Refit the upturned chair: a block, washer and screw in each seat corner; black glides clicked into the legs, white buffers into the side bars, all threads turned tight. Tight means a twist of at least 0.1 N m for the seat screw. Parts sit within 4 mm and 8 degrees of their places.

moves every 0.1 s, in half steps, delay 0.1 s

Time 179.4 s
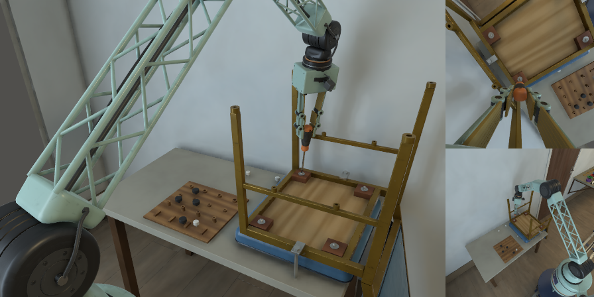C526 R563626545494599514403498475032e502484454

R500506503500504500500
hold
hold
R500500500
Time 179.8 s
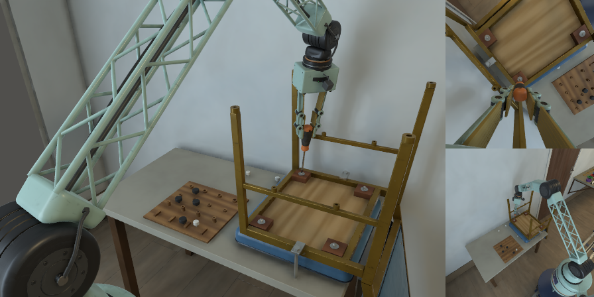C526 R563626545494599514402497479032e502485454

R500494500500500500500
R500492500500488497500
R497492500502474496500
R497496500502458496500
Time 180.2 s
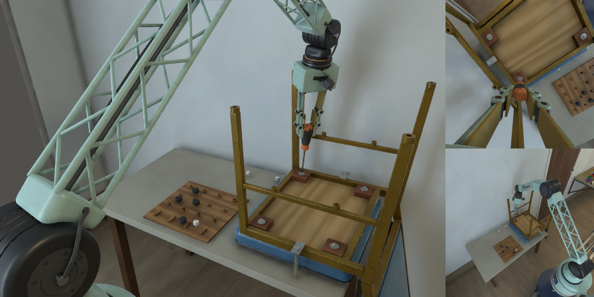C526 R563625545495599514404499472032e502484454

R499498499500446494500
R497500497502436493500
R497500497503426492500
R497498497503422492500
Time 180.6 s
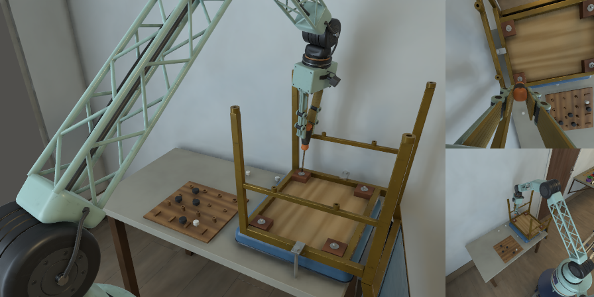C526 R563625544494599513425504434032e502484454

R497500497503422492500
R499500496503422492500
R499500496503422492500
R499500496503420492500
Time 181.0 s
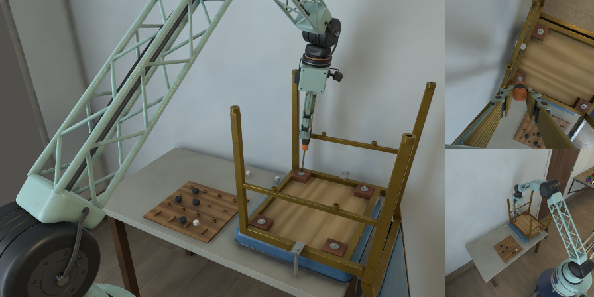C526 R562625544493599512476510403032e502484454

R500500494502418490500
R502500496503418489500
R503500497505418490500
R503500497503418492500
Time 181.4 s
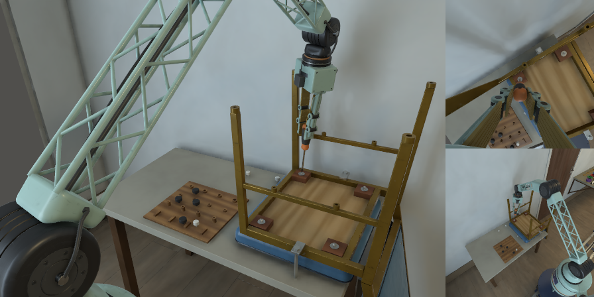C526 R562625543494599510538512408032e502484455

R503500497502416490500
R503500497503418489500
R503500497503420489500
R504500499505422490500
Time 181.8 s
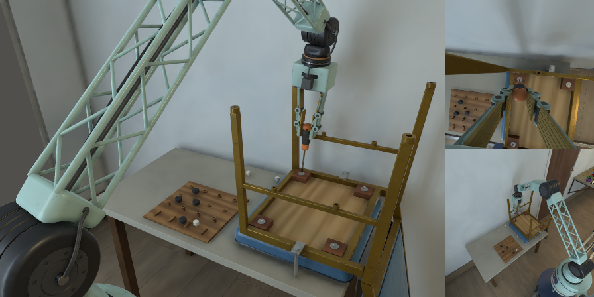C526 R563625542495599509586509449032e501485455

R504500499503422492500
R504500499503420492500
R506500500502420490500
R506500500503422489500
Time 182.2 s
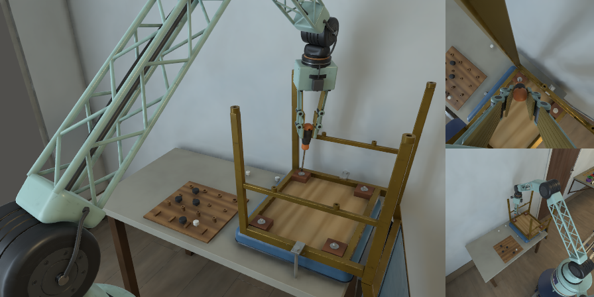C526 R564625542496600509600503508032e501484455

R503498503505422490500
R503498503505422490500
R503500503503422492500
R503500503503422492500
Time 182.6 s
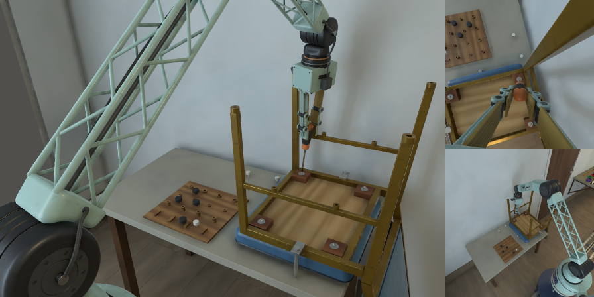C526 R565625543498599510577495563032e501483454

R503500503503420492500
R503498503505420490500
R501498504505422490500
R500498503503422489500
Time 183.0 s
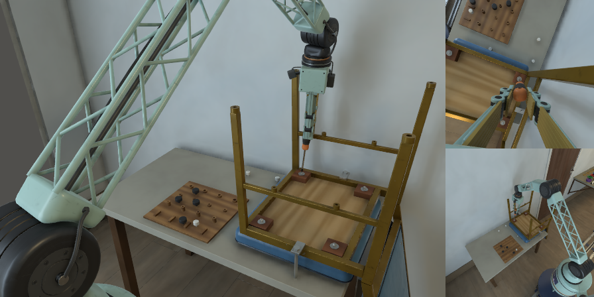C526 R565625543498599512527489596032e501483454

R498502504502422490500
R498502504503424492500
R500508503503448494500
R500512500501480499500
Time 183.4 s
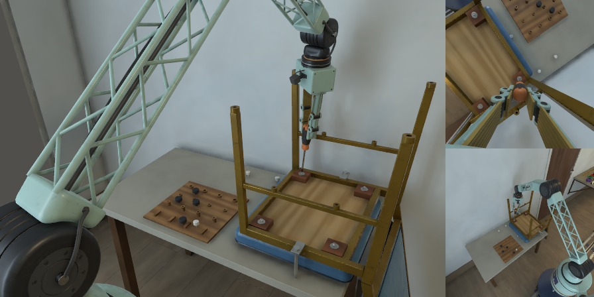C526 R565625544499599513475487596032e501483454

R500512500500496500500
hold
hold
R499506499499526501500
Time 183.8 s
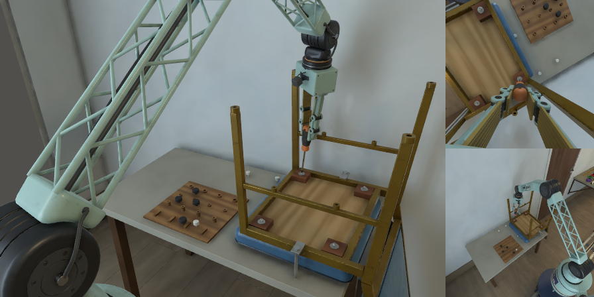C526 R565626544498599513466487593032e502484454

R500506497497554506500
R500506497497568508500
R500506497497574508500
R499506496497580508500
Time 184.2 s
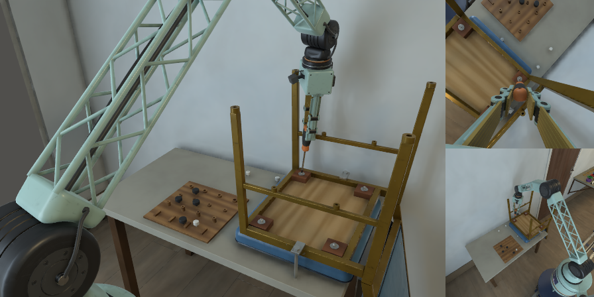C526 R566626544498599512498488599032e501484454

R497506497497580508500
R499506499497578508500
R497506497498580510500
R497506497498580510500
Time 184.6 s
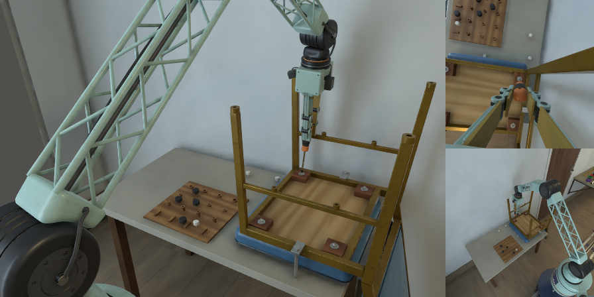C526 R565627543499599510560493580032e501484455

R497506497498580510500
R497506500497580508500
R497506500495582510500
R497506500498582510500
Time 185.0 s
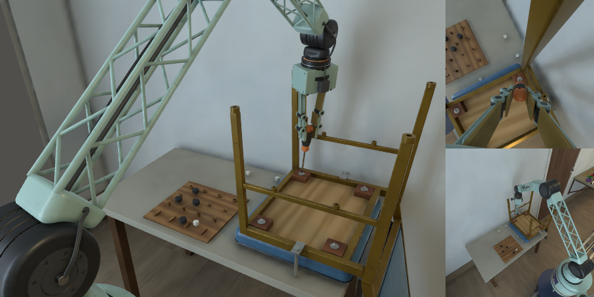C526 R564627542497600509595500531032e501484455

R496506498498584510500
R496506501498584510500
R497506503495584510500
R497506503495582510500
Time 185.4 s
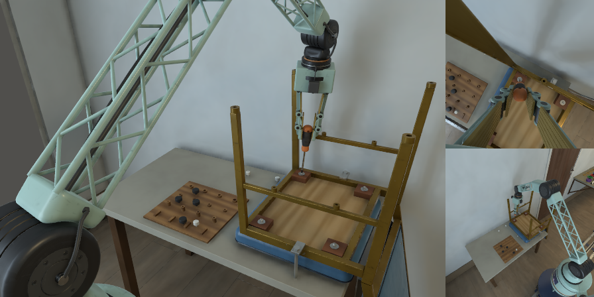C526 R563627542496600509595507471032e502485455

R497506500498564507500
R499508499501544504500
R499506501498534504500
R501500501499490499500
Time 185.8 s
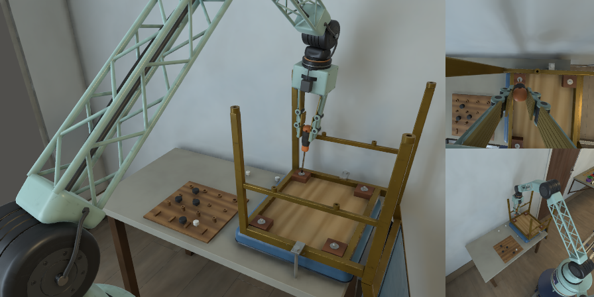C526 R563627542494599510576511436032e502485455

hold
hold
R500500500
R500500500500500500500
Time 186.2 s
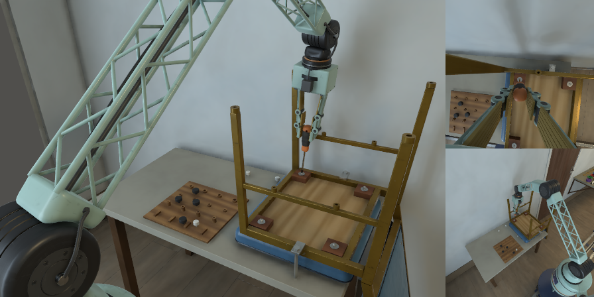C526 R563627542494599509580510441032e502485455

R499502501500508500500
R497504503499524501500
R498506504497534503500
R500506503498538504500
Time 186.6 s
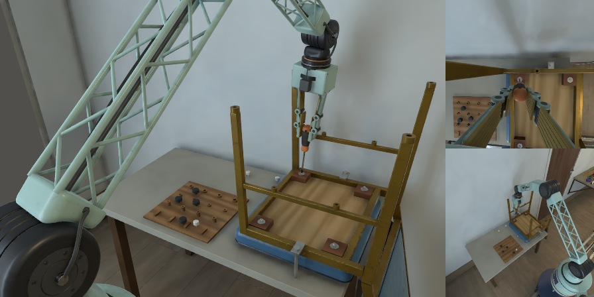C526 R563627543495599509573510433032e502485455

R500508500500534503500
hold
hold
R500508500
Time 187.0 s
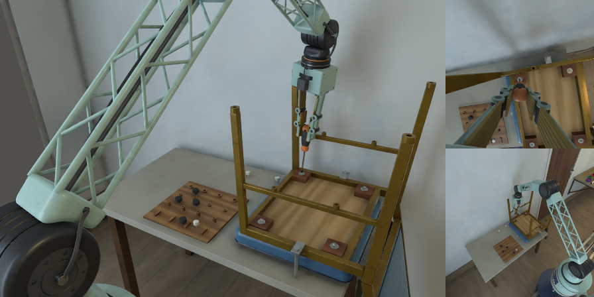C526 R563626543494599509562511422032e502485455

hold
R500498500500502500500
R500480500500496500500
R506462495501486499500
R516448488502474496500
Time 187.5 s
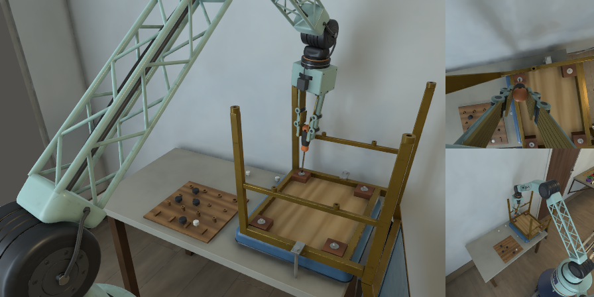C526 R563626543494599509563510423032e501485455

R529468481503458494500
R541494476502442493500
R549500471502434490500
R551504469500432489500
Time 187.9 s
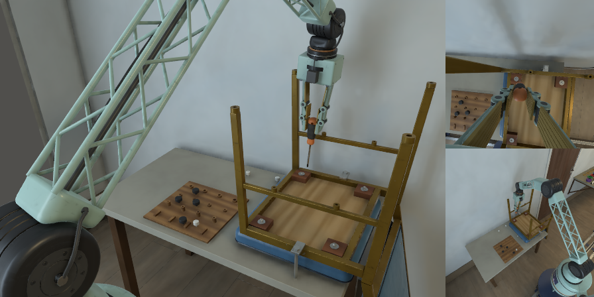C526 R568619539496599509584509446032e502482451

R548504469500430489500
R548504469499430487500
R549502468499430487500
R548502469498430489500
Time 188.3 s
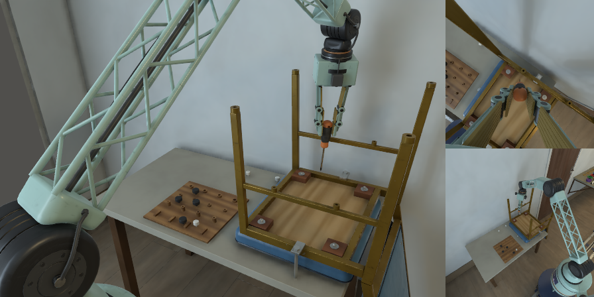C526 R579620532499600509600502497032e507483448

R548504469498430489500
R548504469498430489500
R548502469498430489500
R549502471498432489500
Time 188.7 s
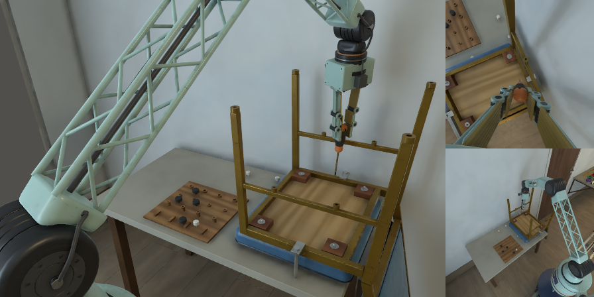C526 R590620525502600508587494549032e512484445

R551504469496432490500
R548502469496430490500
R542502472496438490500
R532500479498454491500
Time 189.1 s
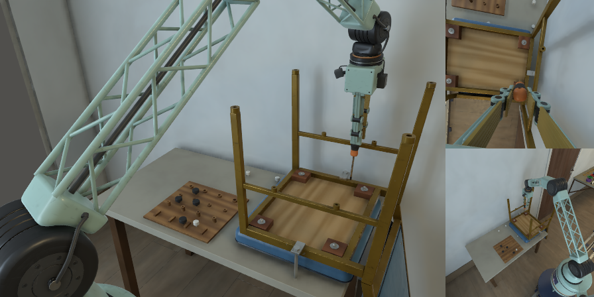C526 R599621520504600507555491583032e517486442

R519500488497472494500
R509500495497488497500
hold
R500500500499500499500
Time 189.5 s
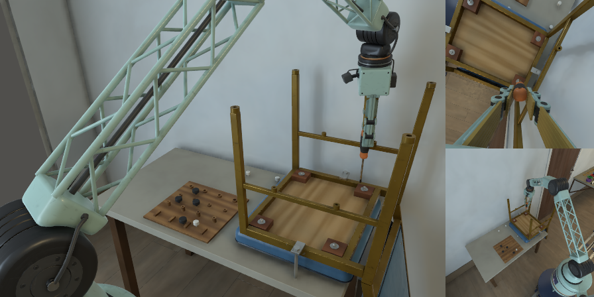C526 R606621516507599507527491596032e518486440

hold
hold
R512504495
R523510490503500500500
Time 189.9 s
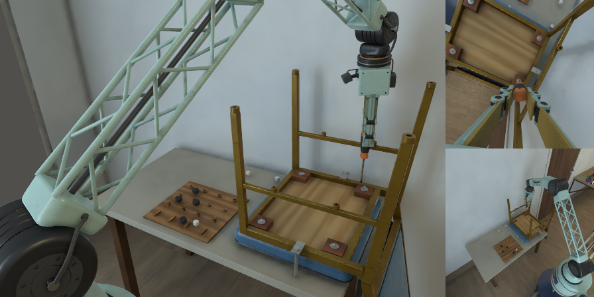C526 R606621516508599507527491596032e518486441

R519514491
R506512497
R500508500
R499508501
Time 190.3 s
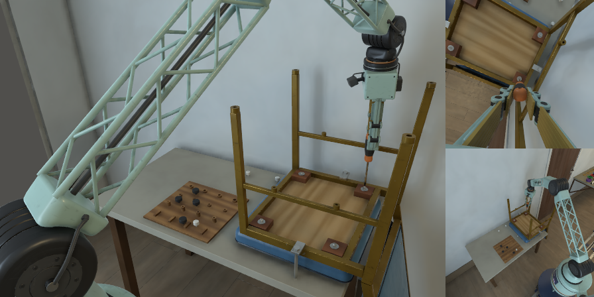C526 R609624514507599508527490596032e521488440

R500510500
R500510500500504500500
R500508500501524501500
R499508499503550503500
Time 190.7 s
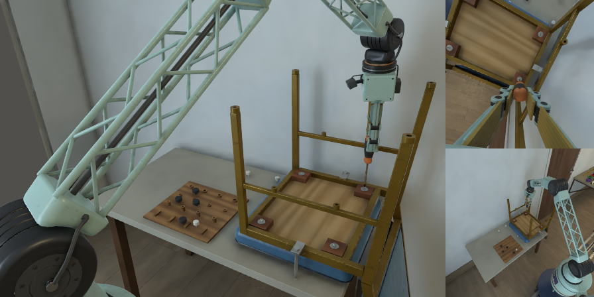C526 R609625514507599508528491596032e521489440

R499508496504566504500
R499508496505574506500
R497508497504578507500
R497508500504580507500
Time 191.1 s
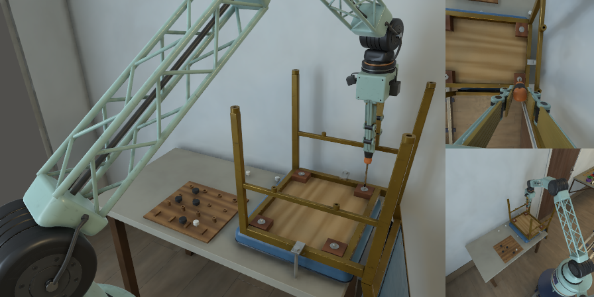C526 R608625513507599507567490573032e521489440

R496508498504580504500
R496508498505578506500
R497508500505580506500
R497508500504582507500
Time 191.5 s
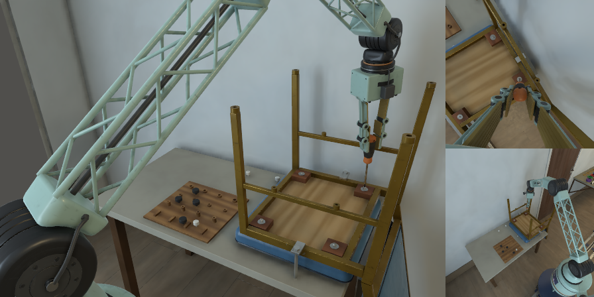C526 R607625513507600505597492522032e520489441

R496508501504582507500
R496508501505582506500
R496508501505582506500
R497508503504582507500
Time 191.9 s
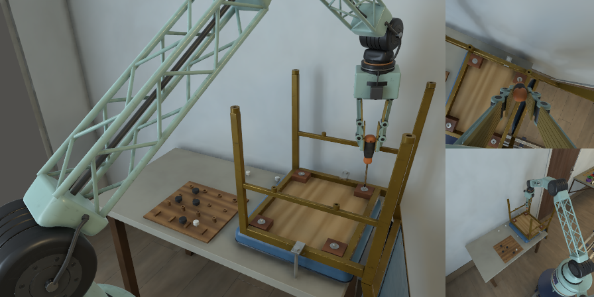C526 R607625513505600505595497469032e521489441

R498508504504584507500
R498508504504584507500
R497508503505582506500
R497508503505582506500
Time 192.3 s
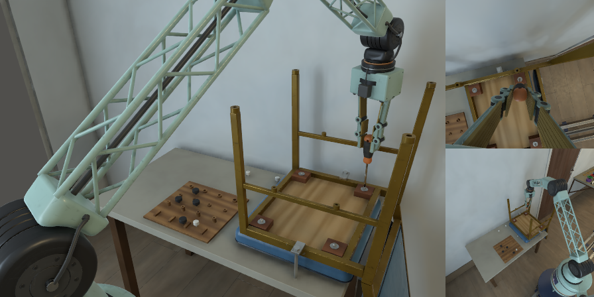C526 R606625514503600505552503414032e521490441

R498508504505582506500
R500508506504582507500
R500508506504584507500
R503508506504584507500
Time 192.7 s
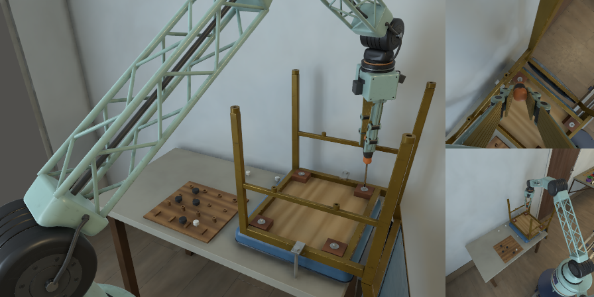C526 R605625515503600507492507401032e521490441

R501506504505582506500
R503506503505582506500
R503506503505582506500
R506506503505582506500
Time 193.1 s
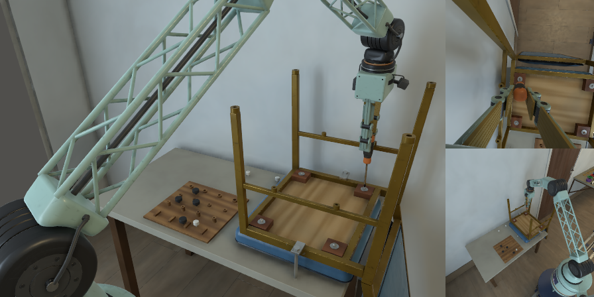C526 R606625516503600508435508424032e521490441

R506506503505582506500
R504506502505582506500
R504506502505580506500
R506506500505580506500
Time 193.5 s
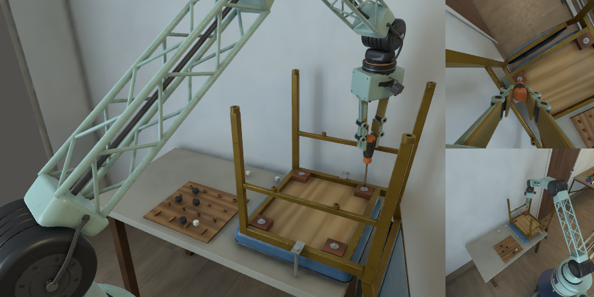C526 R607625516503600509403505477032e522490441

R506506500505580506500
R504506499504572504500
R503506500503542503500
hold
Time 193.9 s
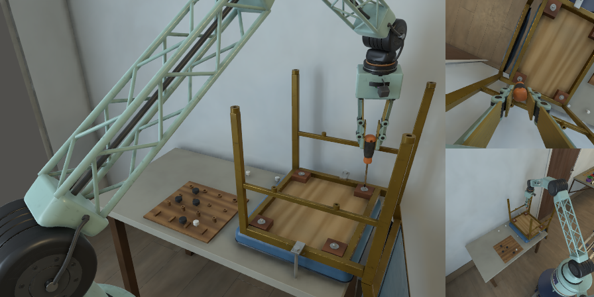C526 R608625516505599510406501534032e522490441

hold
hold
R499500501
R499494501
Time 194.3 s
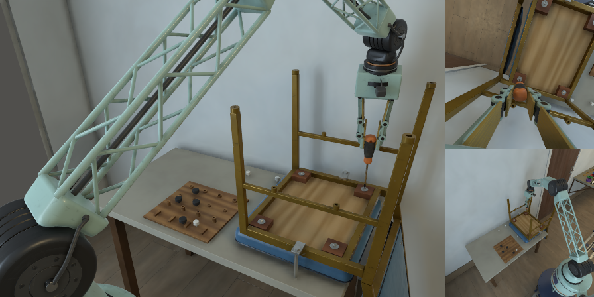C526 R608625516504599510408500539032e522490441

R497490500500488497500
R497490500500472497500
R497496500497456497500
R497500500497446497500
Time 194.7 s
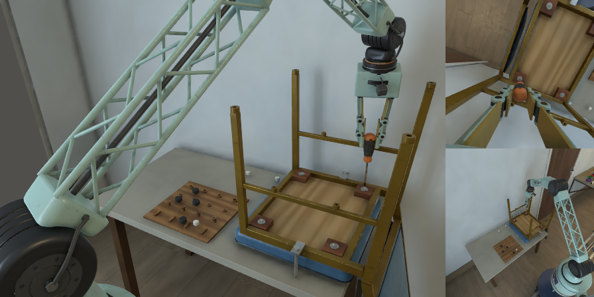C526 R608624516505599510405502530032e521489440

R496500501496434496500
R496498498497426494500
R496500498496422496500
R496500498496422496500
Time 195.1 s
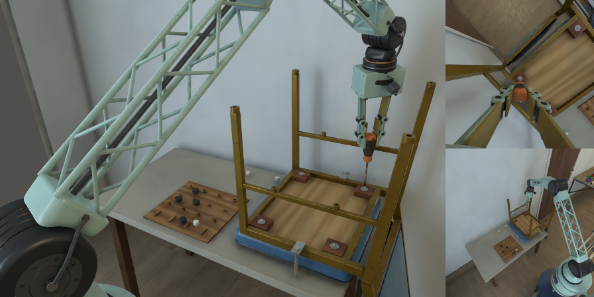C526 R607624516504599510402506481032e521489440

R496500498495422494500
R496500496496420493500
R497500497496420493500
R497500497496422496500
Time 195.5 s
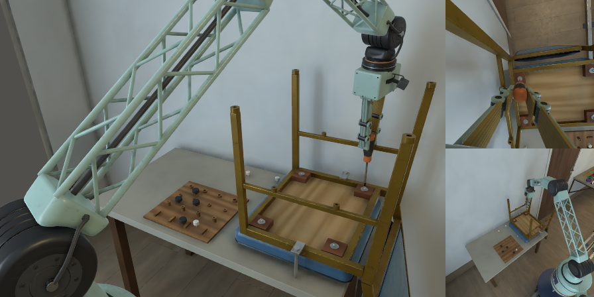C526 R606624516503600508431508428032e521489441

R499500496496422496500
R500500494495422494500
R500500494496420493500
R499500496496420493500
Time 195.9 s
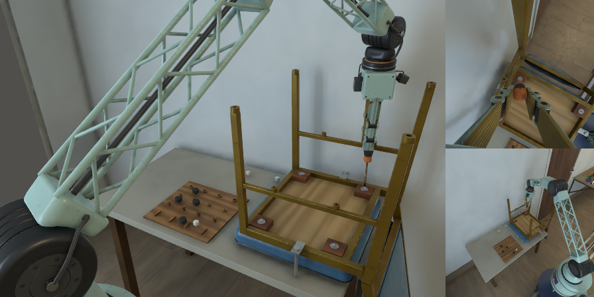C526 R606624515502600507484507402032e521490441

R500500494495422494500
R502500496495422494500
R502500496496420496500
R502498496497420494500
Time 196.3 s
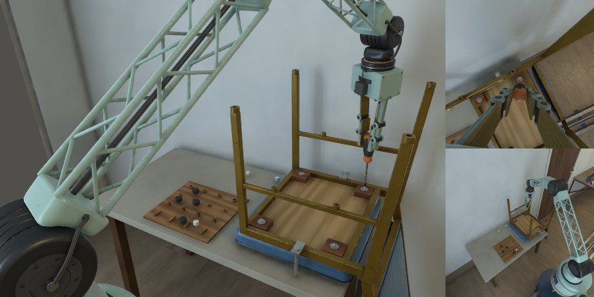C526 R606624514503600505544503410032e521489441

R504500496496422493500
R504500496496422493500
R504500499495422494500
R504498499495420494500
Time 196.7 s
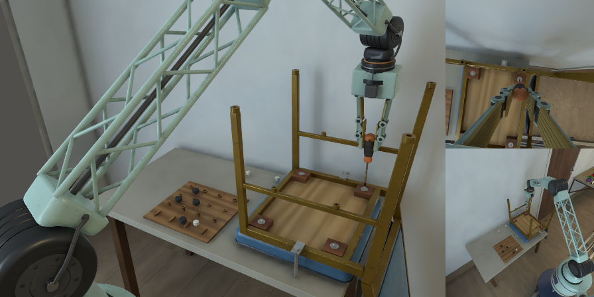C526 R606624513505600505587498452032e520489441

R506500500496420493500
R506500500497422494500
R506498500497422494500
R504498502496420493500
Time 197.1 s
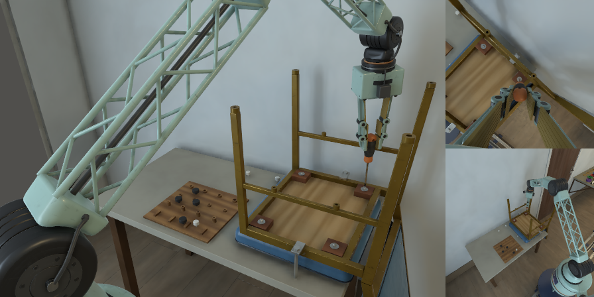C526 R607624513506600505599493511032e520489440

R503498503496420493500
R503498503496420493500
R504500504496422496500
R504500504496422496500
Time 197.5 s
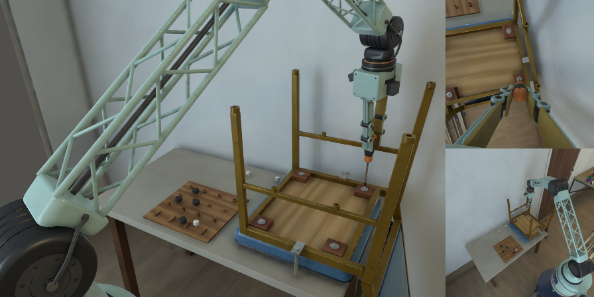C526 R608624513507600506574490566032e520488440

R504504504497420494500
R501506501497442494500
R500512500500476497500
R500510500500510500500
